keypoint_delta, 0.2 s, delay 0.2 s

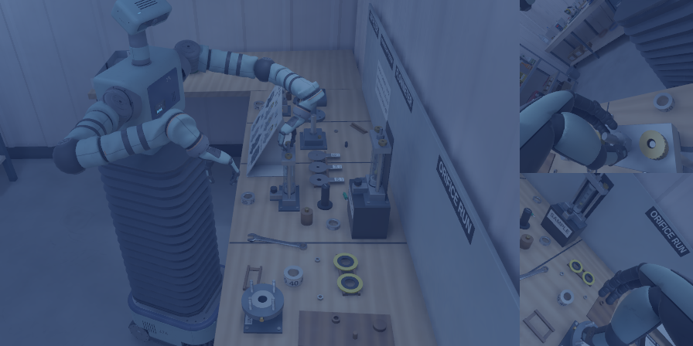R -135 766 1097, 0 100 0, 100 0 -4, 40, tips 12 13 104, 20 65 105, 5 66 105. L 63 910 1502, 0 100 1, 79 -1 62, 20, tips 13 -23 105, 20 -55 105, 6 -56 105. Base. Camera 1148, -2 56 83, 100 4 0

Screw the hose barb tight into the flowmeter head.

R500500501496499500505499500t500499500i501500500m500500500 L502500501471501520526501480t500502500i500497500m500498500 B500500500
